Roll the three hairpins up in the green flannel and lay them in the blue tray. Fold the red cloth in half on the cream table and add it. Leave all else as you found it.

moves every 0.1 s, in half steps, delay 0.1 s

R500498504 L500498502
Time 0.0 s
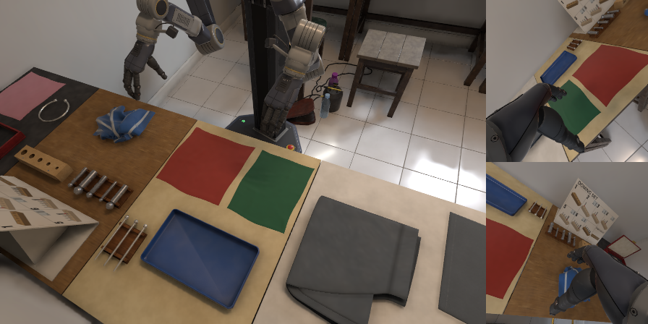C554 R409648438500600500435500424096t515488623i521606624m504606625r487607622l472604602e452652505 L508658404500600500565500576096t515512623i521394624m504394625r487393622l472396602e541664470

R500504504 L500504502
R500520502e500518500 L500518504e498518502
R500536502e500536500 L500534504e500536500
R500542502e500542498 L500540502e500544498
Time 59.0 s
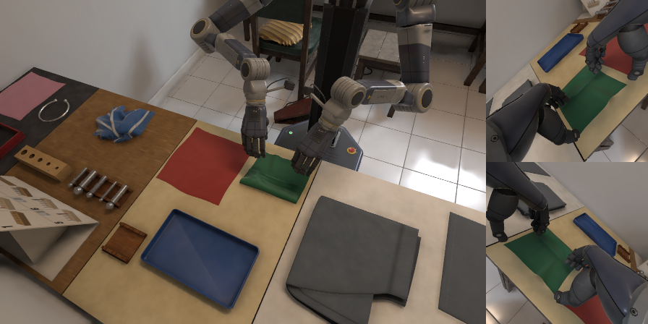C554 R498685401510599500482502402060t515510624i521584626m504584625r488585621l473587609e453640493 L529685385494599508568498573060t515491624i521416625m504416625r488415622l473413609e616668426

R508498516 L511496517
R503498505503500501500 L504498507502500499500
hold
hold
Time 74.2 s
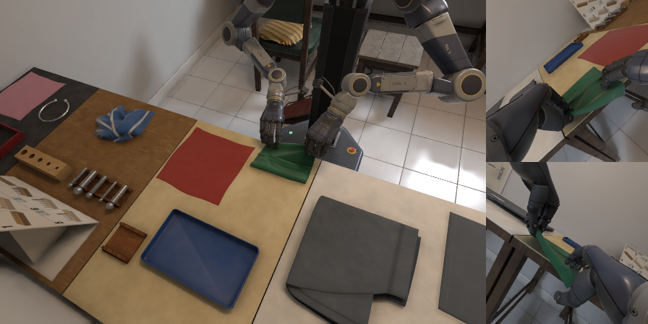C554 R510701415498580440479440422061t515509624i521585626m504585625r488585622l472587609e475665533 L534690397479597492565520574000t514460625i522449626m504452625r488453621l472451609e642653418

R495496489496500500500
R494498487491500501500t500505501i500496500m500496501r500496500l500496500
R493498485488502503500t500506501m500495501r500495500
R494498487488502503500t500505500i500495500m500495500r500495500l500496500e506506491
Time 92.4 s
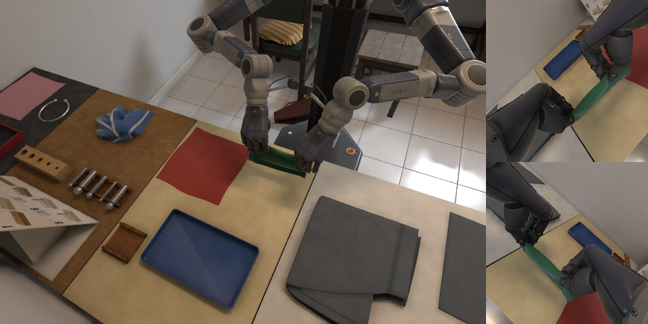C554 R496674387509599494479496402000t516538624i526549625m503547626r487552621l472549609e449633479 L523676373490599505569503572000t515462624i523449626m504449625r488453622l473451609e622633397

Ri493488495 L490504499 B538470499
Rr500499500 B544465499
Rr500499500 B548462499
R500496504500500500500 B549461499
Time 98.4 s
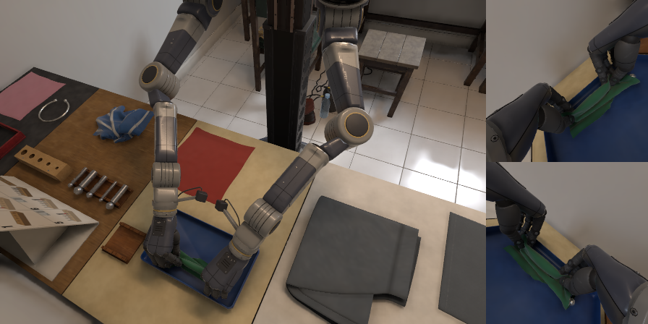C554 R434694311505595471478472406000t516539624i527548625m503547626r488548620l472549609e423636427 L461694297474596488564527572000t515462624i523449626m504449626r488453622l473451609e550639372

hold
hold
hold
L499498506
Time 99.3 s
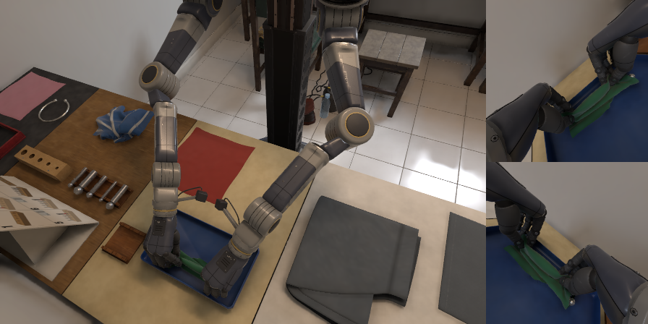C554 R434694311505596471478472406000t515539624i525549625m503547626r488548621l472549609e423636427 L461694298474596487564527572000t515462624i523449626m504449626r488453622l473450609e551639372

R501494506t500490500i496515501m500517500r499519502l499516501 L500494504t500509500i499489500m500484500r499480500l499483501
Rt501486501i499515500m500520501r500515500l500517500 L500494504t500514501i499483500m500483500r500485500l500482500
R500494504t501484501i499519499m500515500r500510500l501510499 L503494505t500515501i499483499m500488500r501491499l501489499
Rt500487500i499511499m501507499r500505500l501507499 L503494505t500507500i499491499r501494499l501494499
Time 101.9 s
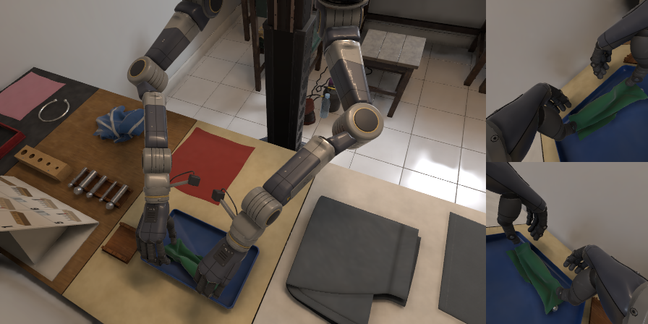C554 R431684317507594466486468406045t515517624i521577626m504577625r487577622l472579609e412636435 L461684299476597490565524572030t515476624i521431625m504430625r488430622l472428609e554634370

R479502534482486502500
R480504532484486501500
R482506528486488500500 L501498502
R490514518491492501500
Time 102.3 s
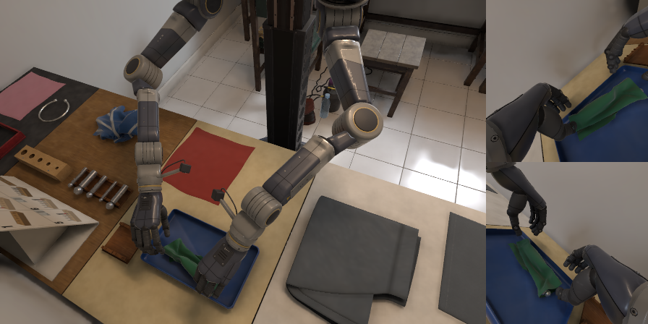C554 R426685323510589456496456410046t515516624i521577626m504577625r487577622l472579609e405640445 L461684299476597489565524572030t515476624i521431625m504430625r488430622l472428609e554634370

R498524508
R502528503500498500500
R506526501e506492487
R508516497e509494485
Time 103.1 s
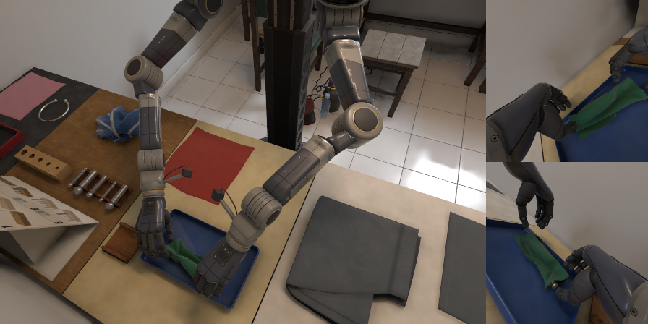C554 R428692321511589455498455411046t515516624i521577626m504577625r487577622l472579609e407640442 L461684299476597489565524572030t515476624i521431625m504430625r488430622l472428609e554634370

R515498493e512498485
R515498493e512498485
R513498494e511498488
R502494503e502498499
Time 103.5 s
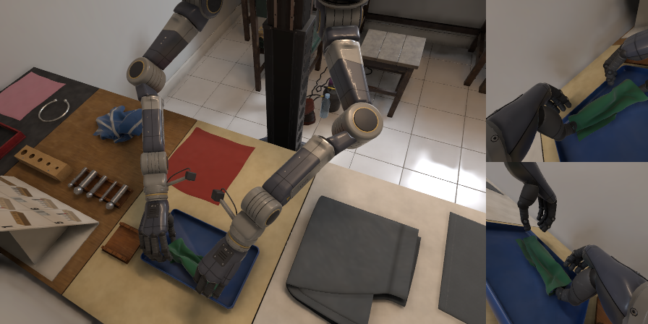C554 R431692319511589455498455411046t515516624i521577626m504577625r487577622l472579609e410640440 L461684299476597489565524572030t515476624i521431625m504430625r488430622l472428609e554634370

R494490513e492500510
R491484520e486500516
R492480521e485500517
R498470520e485500517
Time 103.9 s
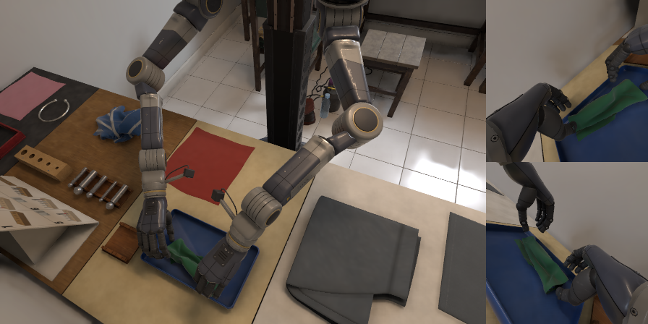C554 R429689322510589455498455411046t515516624i521577626m504577625r487577622l472579609e407641443 L461684299476597489565524572030t515476624i521431625m504430625r488430622l472428609e554634370

R503460519e486500516
R503458517e490498514
R504466514e491494508
R504480510e494494501
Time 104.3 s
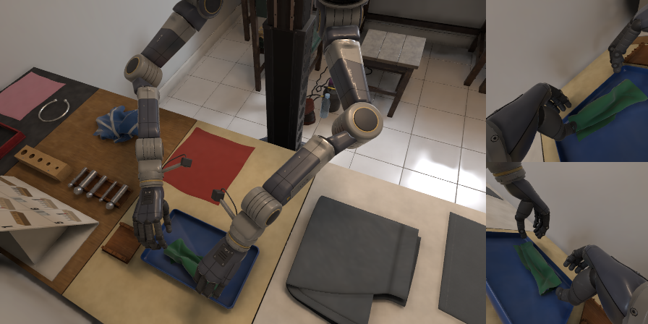C554 R429681325511589455498455411046t515516624i521577626m504577625r487577622l472579609e404641447 L461684299476597489565524572030t515476624i521431625m504430625r488430622l472428609e554634370

Re499496498
hold
hold
hold
hold
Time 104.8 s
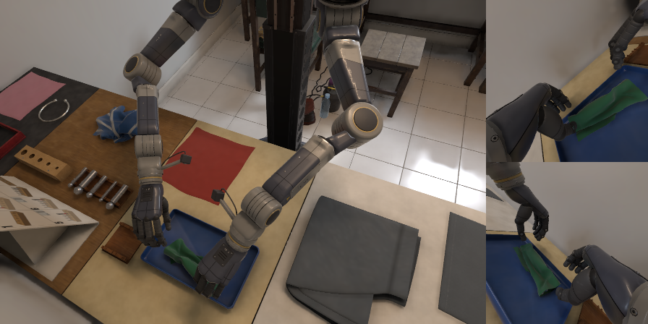C554 R429681325511589455498455411046t515516624i521577626m504577625r487577622l472579609e404641447 L461684299476597489565524572030t515476624i521431625m504430625r488430622l472428609e553634370

R502500518502502499500 L501498521502500499500t500507500i500492500m500493500r500492500l500492500
R501500535504504500500 L502498541502500496500
R500502557509506499500 L503498564502498496500
R500502575511508498500e485524552 L504498585505498497500
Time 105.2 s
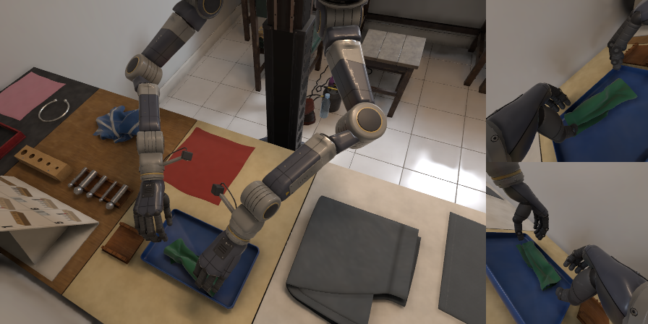C554 R429681332510590458495458409046t515516624i521577626m504577625r487577622l472579609e403645453 L462684306478597491565522573043t515482624i521423626m504424625r488423622l472421609e558635371

R500504590513508499500 L505500598507498496500e535514511
R500504597515510498500 L505502606506498494500e529516512
R501506599517510497500 L504500608506498494500e523520514
R502506600518510498500 L504502608507498496500e517524515
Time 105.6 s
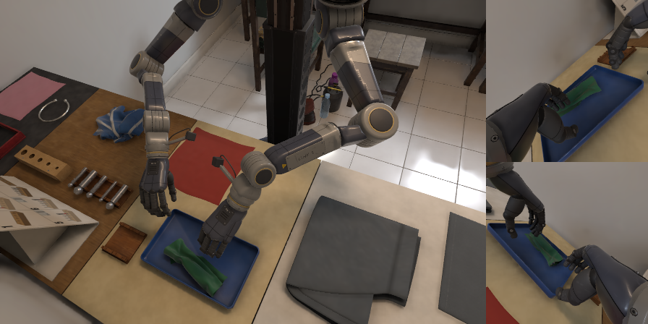C554 R429682353509594467487468406046t515516624i521577626m504577625r487577622l472579609e401651468 L463684329481598494564517575044t515483624i521423625m504423625r488422622l472421609e566639374

R499506600518510498500 L504502608507498496500e510522515
R499508600517508497500 L504502608507498493500e504520514
R500508602517508497500 L504502608507498493500e496520512
R500508602518510498500 L503502607506498494500e493522511
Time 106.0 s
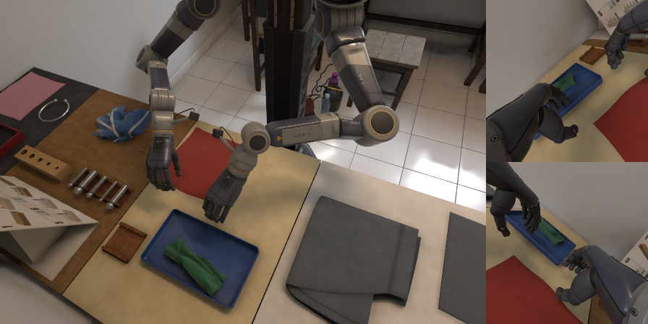C554 R429684375508597477480479404046t515516624i521577626m504577625r487577622l472579609e401655484 L464685353485599499563511577045t515483624i521423625m504423625r488422622l472421609e568645377

R499506600518510498500 L505502606506498494500e488520510
R500506597519510497500 L505502606508498495500e481518507
R501508592518508498500 L504502601507498496500
R501508584515506498500 L504500589506498494500
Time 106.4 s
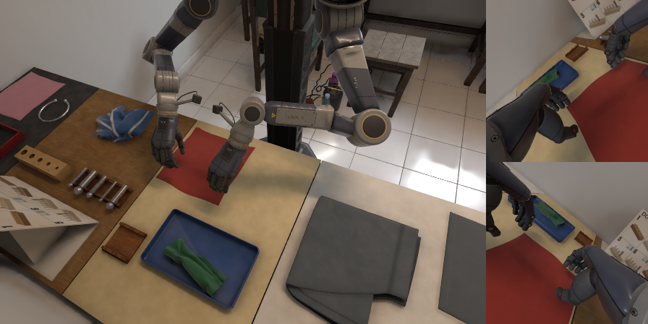C554 R428685396509599488472491404046t515516624i521577626m504577625r487577622l472579609e403656499 L465685376488599503562505579045t515483624i521423625m504423625r488422622l472421609e564650380

R500504564512506497500 L503500569
R500504542509504499500 L503500546503500498500
R502502522 L502500522
L501500506
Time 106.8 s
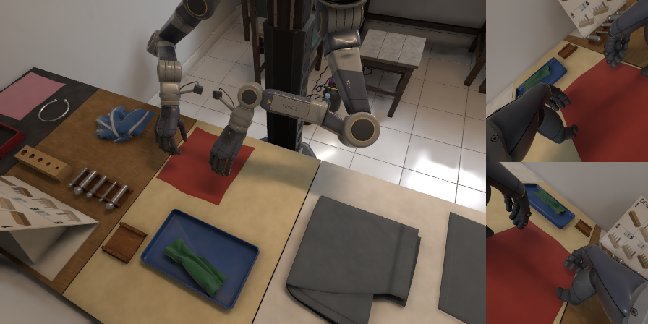C554 R428686406509599494469497405046t515516624i521577626m504577625r487577622l472579609e405655507 L466685387491599505561502579045t515483624i521423625m504423625r488422622l472421609e561652381

L501500502
hold
R501500502
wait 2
L503500498
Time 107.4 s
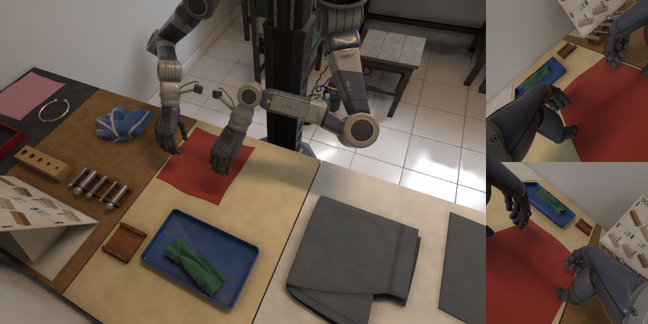C554 R428686407509599494469497405046t515516624i521577626m504577625r487577622l472579609e405655507 L466685387491599505561502579045t515483624i521423625m504423625r488422622l472421609e561652381

hold
hold
hold
R501510502 L501510502e502498499
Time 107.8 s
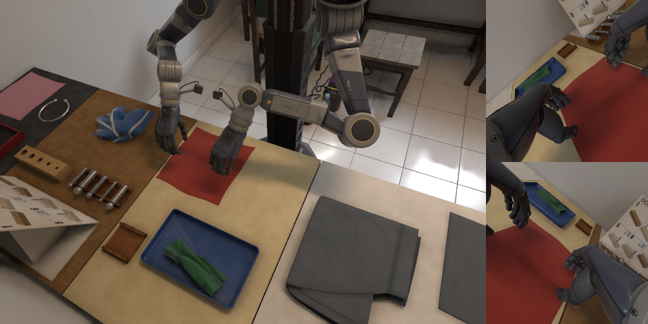C554 R428686407509599494469497405046t515516624i521577626m504577625r487577622l472579609e405655507 L466685386491599505561502579045t515483624i521423625m504423625r488422622l472421609e561652381

R501522502 L499522503e504502502
R501532502 L501534502e505510508
R500538500503500501500 L502542503e509514514
R503534501 L501536502
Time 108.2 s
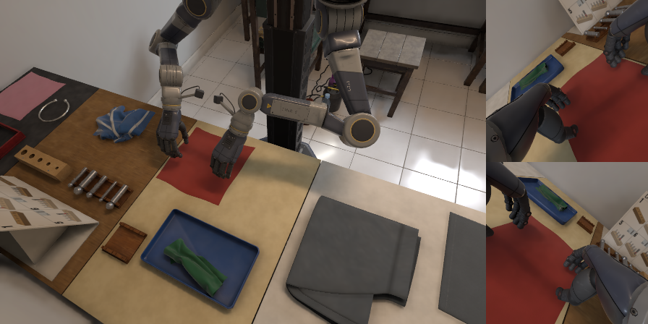C554 R428693407509599495469498405046t515516624i521577626m504577625r487577622l472579609e407656508 L466693387491599505562502579045t515483624i521423625m504423625r488422622l472421609e562654383

R501524502 L501526502
R501518502 L501518502
R501514502502500499500t500505500i500495500m500497500r500495500l500495500 L503514501501500497500t500496500i500504500m500504500r500504500l500503500
R503508505500500500500t500506500m500496500 L504510502500500500500t500495500i500505500r500505500l500504500
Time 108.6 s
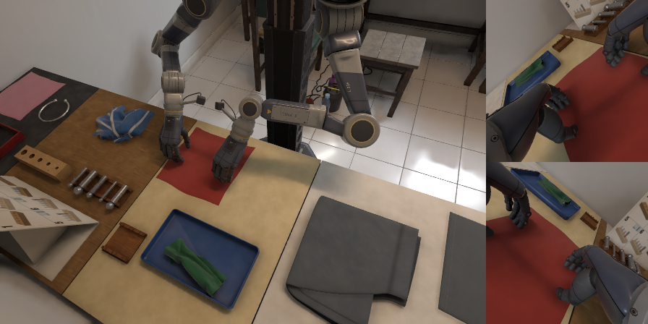C554 R428697407509599496469499405044t515517624i521576626m504576625r487576622l472578609e408657509 L466697387491599505562501579043t515482624i521424626m504424625r488423622l472421609e563655385

R505506508i500494500r500495500l500495500 L505506508498500501500i500505500m500504500r500505500l500504500
R505506508t500504500i500494500m500496501r500494500l500495500 L506506510t500496500i500505500m500504500r500505500l500504500
R504506507t501503501i500494500m500496501l500495500 L504506507t500497500i500505500m500504500r500505500l500504500
R504506507t501503501i500494500m500496501r500494500l501495500 L504506507t500498501i500505500m500504501r500505500l500505500
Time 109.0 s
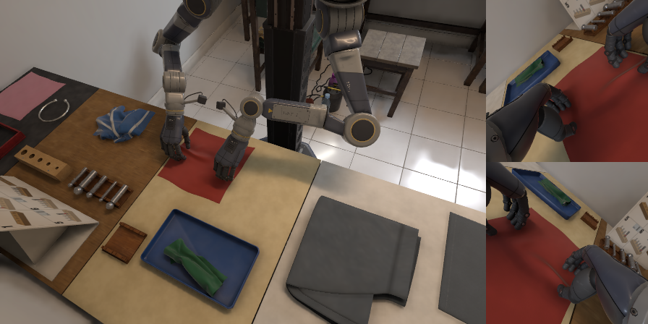C554 R429697408509599495469498405032t514523624i521568626m504572625r487568622l472571609e408657510 L466697388491599505562502579031t515476624i521431626m504429625r488430622l472427609e564656385

R504506510t501504500i500494500m500495500r500494500l501495500 L504506507t500498501i500506500m500504501r500505500l500505500
R504508510t501505500i500494500m500495500r500494500l500495500 L505506508t500497500i500506500m500505500r500505500l500505500
R504506507t501505500i500494500m499495500r500494500l500495500 L505508508t501496500i500506500m500505500r500505500l500505500
R504506507t501504500i500494499m499496500r500494500l500495500 L505506508t501496500i500506500m500505500r500505500l500506500
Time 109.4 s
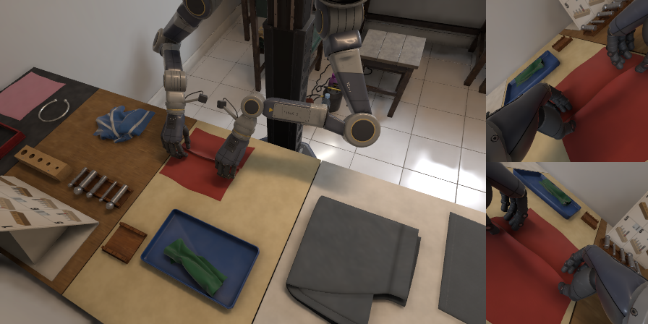C554 R429697409509599495469498405019t514529624i521560626m504566625r487561622l472564609e409657511 L467697389490599504562503579020t514472624i521438626m504434625r488437622l472433609e564656386

R503506508t501504500i500494499m500496500r500494500l500495500 L505506508i500506499m500505500r500505500l500506500
R504506510t501505500i500495500m500496501r500494500l500495500 L505506508t501497500i500506499m500505500r500505500l501506500
R504506510i500496500m500496500r500494500l500495500 L505506508t501497500i500505500m500505500r500505500l501506500
R504506510t500504500i500495500m500496500r500494500l500495500 L505506508m500504500r500505500l500506500
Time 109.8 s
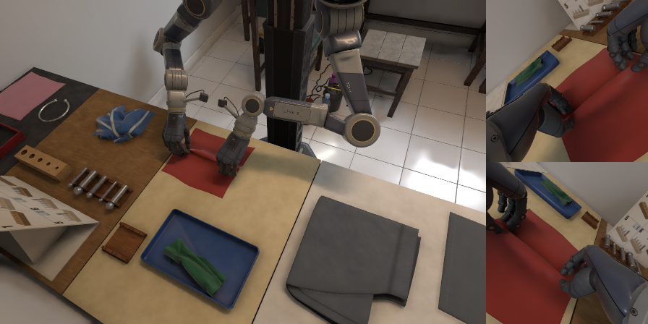C554 R430697410509599495469498405008t515535624i521554625m504561625r487553622l472558609e409657512 L467697390490599504562503579009t515467624i521445625m504440625r488443622l473441610e564657386

R503506508t500504500i500495500m500496501r500494499l500495500 L507506507t500497500i500504500m500504500r500505500l500506500
R503506508498502501500t500504500i500495499l500495500 L507506507500498500500t500497501i500505500m500504501r500505500l500506500
R503506508t501504500m500496500l500495500 L506506506498498501500i500505499m500504500r500505500l500506500
R503506508500500500500t501505500i499496499m500501500 L504506507t500496500i500505499m500505500r500505500
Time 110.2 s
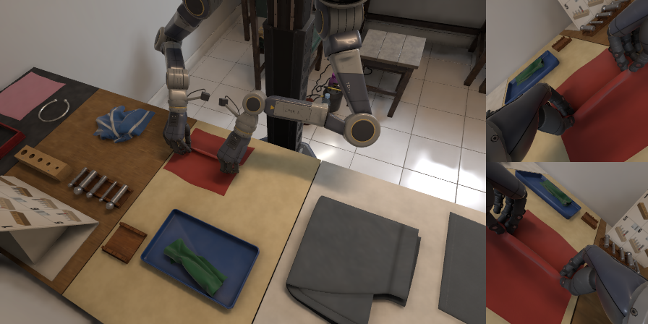C554 R431697411508599493469496405001t514538625i522551626m504558625r487548621l472551609e410657514 L468697391489599503561504579003t515464625i521449626m504443625r487449622l472449610e565657387

R500504504500500500500t501506500i499498499l501498500 L503506505t500494500m500505500
Rt501506500 L502504503t500494500i499503499m500505500
R499502503t501506498i499494498m500499500r500501500l500501500 L504502502t500498499i499502499m500506499e501494494
R499492503t502516493i499488495m500495498l500501500 L504492502500500500500m500507499
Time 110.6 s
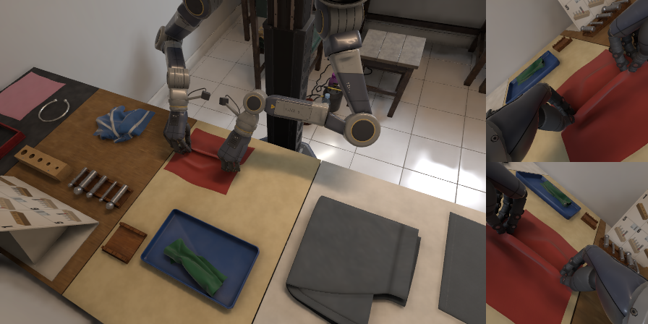C554 R431697412509599493469496405000t514541625i522554627m504559625r487548621l473550609e410656515 L468697391490599503561504579000t515463626i521449626m504447626r488453622l472451610e565657386

R499478503t504526488i498482493m500493497 L502480503t500495499m500502499
R502470503498500501500t504529486i497480492m500493497 L502472503498500501500t501484495i499507497m500502498
R503472505 L502472503t503474490i499513495m500504497
R502482503t505527487r500499500l500499500 L502482503t504468486i498517493m501507496
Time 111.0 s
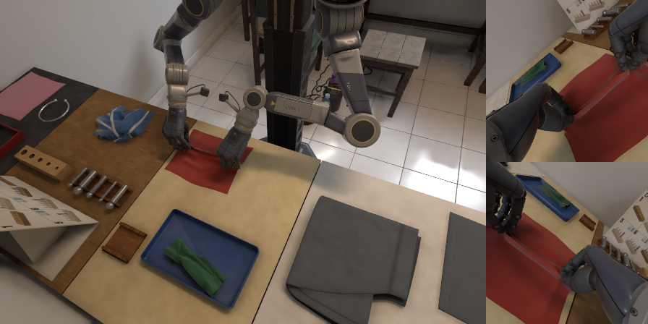C554 R431692412508599493469496405000t513544624i524551626m504556624r487548621l472550609e409656514 L468692392489599503561505579000t514460625i521449626m504449625r488453622l472451610e564656386

Lm501507496
R500498500 Li496516493m501508496
Rm500494498
R501500502498502501500 Lt504473487
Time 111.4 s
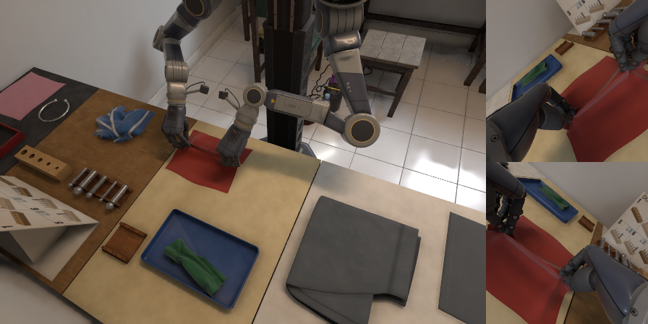C554 R431691412508599493469496405000t514544624i524551626m504556624r487547621l472549609e409655514 L468691392489599503561505579000t512456624i521451625m505447626r488453622l472451610e564656385

Li498516493
R499498503500500500500
R500492504 L504492500498500501500
R501478506498500501500 L505476504497500502500t506472486m500511494
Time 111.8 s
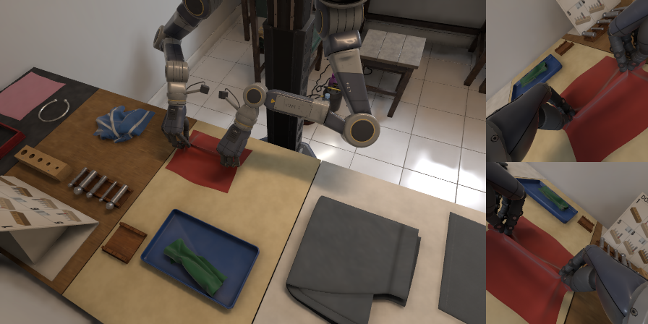C554 R431690412509599492468495405000t514544624i524551626m504555624r487547621l472549609e409656514 L468691392489599502561505579000t513457624i523453625m505446627r488453622l472451610e564656385

R504458510495500503500 L508458509497500502500e494490490
R507438515492502503500 L511438514495500503500e488486484
R507428519492502503500 L512426516493500504500e480486484
R507424519494500501500 L511424517493500504500e475486483
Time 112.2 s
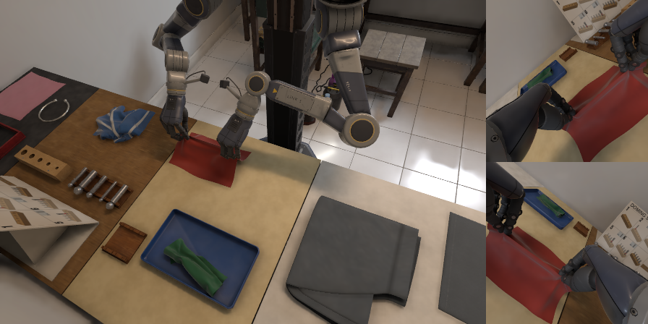C554 R432678414507599487468490406000t514544624i524551626m504555624r487547621l472549609e408654515 L470678394486599498561510579000t512457624i523453625m504446626r488453622l472451610e561654383

R503442512497500502500 L508444509e480488487
R496480498t505527487 L501482494e494494494
R490512485504500500500 L494514483503500498500e507500500
R488532477510500496500 L490534476508500495500e511502503
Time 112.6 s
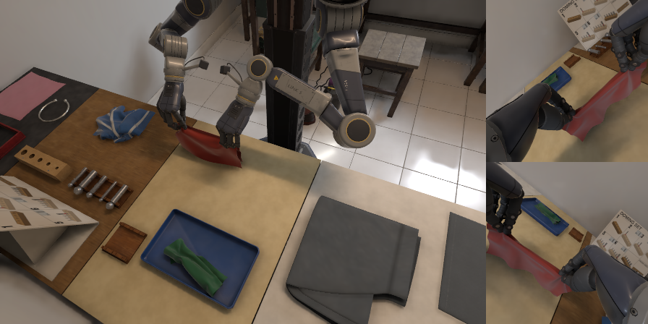C554 R432673414507599487468490406000t514544624i524551626m504555624r487547621l472549609e406653512 L470672394486599498561511579000t512457624i523452625m504446626r488453622l472451610e558652381

R483542473512500497500 L489542471512500493500
R481540470514498496500 L486542466511502491500
R482538467516498495500 L484540463512502490500
R480538465517500497500e476490447 L484538463514502489500
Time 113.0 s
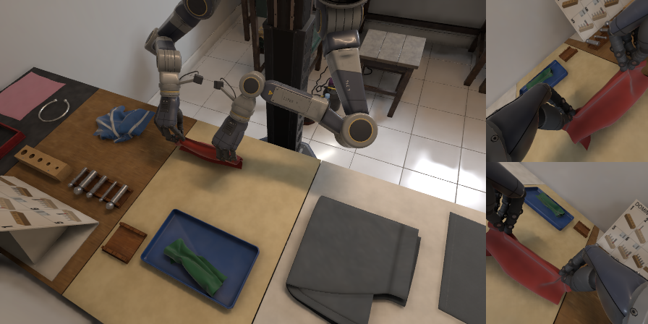C554 R429681408511599498469501405000t514545624i524551626m504556624r487547621l472549609e403654504 L466681388492599507562499579000t512457624i523452625m504446627r488453622l472451610e559652381

R479536466517498497500 L484536463514502489500
R480532468516498495500 L485532465512502490500
R481528470516500495500 L486530466514502491500
R481524470516500495500 L486526466514500491500
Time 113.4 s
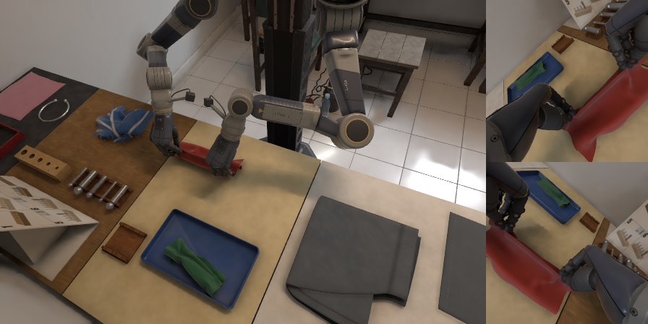C554 R425688401515598510471514405000t514545624i524551626m504556624r487547621l472549609e398651493 L462688381501598517563486577000t513457624i524452625m504446627r488453622l472451610e555651380

R484522470514498496500 L487522468511500491500e478484488
R482522471515498498500 L487522468511502491500e477482486
R483520473515498498500 L487520468511502491500
R486518474512500497500 L488520470511500491500
